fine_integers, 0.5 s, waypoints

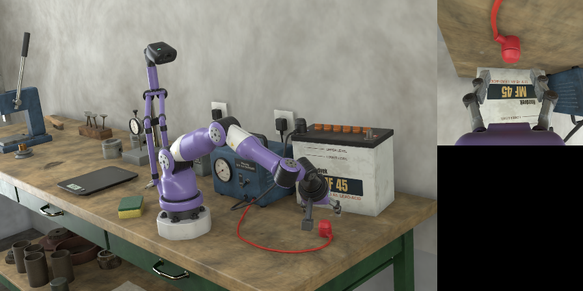R 326 -212 69, 36 53 -77, -83 55 -1, 60. Camera -143 -1488 652, 17 95 -27, 97 -20 -11
32612,-21209,6927,-11831,21929,4163,5983

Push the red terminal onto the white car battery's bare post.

33189,-20143,1928,-11727,21974,4229,5982
